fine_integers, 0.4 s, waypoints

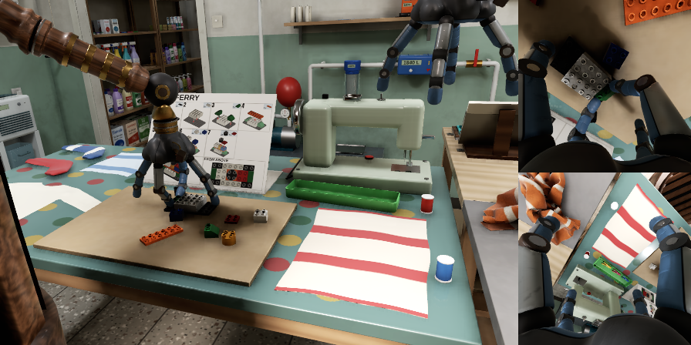R 647 -362 1103, 0 0 -100, 0 100 0, 195, tips 0 -110 179, 109 0 179, 0 109 179, -109 0 179. L 555 253 803, 0 0 -100, -98 -21 0, 32, tips 0 26 177, 116 0 176, -1 -26 178, -116 0 176. Camera -168 -441 1225, 80 48 -35, 49 -87 -5
64745,-36210,110264,3,-31399,22,19540,0,-10961,17892,10938,2,17899,1,10940,17898,-10938,2,17899,55480,25350,80306,-24474,19676,84,3241,0,2612,17738,11606,-1,17615,-76,-2589,17756,-11610,3,17644

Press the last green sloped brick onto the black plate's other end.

64791,-36236,110199,-3,-31396,0,19540,0,-10955,17894,10935,2,17900,1,10935,17900,-10935,2,17900,54329,23011,82973,-24443,19671,101,4076,0,3039,17839,13621,-1,16513,24,-3072,17854,-13780,3,16390
